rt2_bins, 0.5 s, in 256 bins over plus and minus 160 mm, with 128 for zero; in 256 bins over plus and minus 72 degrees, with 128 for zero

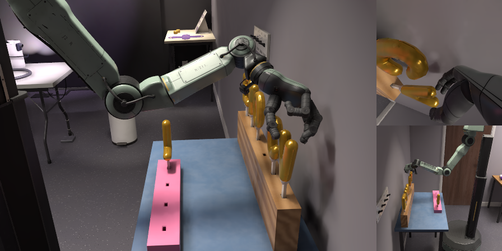R 710 94 319, 9 -77 -63, 99 14 -4, 48, tips 19 23 148, 31 90 150, 9 90 150, -14 48 79. Base. Camera 701 -693 670, -27 88 -39, 96 28 -4

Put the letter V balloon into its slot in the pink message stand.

0 129 121 117 128 128 128 168 128 132 128 128 124 128 128 124 128 128 128 128 128 128 128
